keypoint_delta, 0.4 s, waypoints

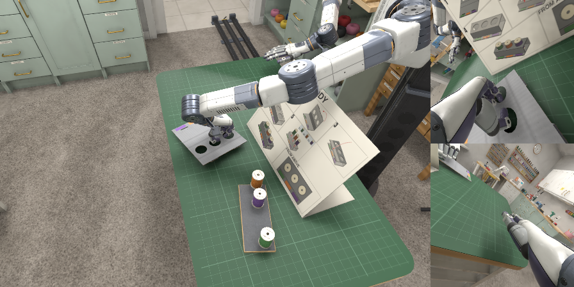R 318 781 1117, -30 96 0, -96 -30 1, 30, tips 56 104 74, 27 144 97, 4 153 102, -17 145 98, -40 122 85. L 24 798 697, 0 100 0, -82 0 -57, 8, tips 17 -28 107, 18 -58 108, 7 -44 68, -10 -41 60, -22 -41 55. Base. Camera 1593, 0 76 65, 100 0 0

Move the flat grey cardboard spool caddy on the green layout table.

R503507451497500499505502499t500500500r500500500 L471499668507499498490499503t500499499i500503499m500500500r500500499l500500500 B500500500
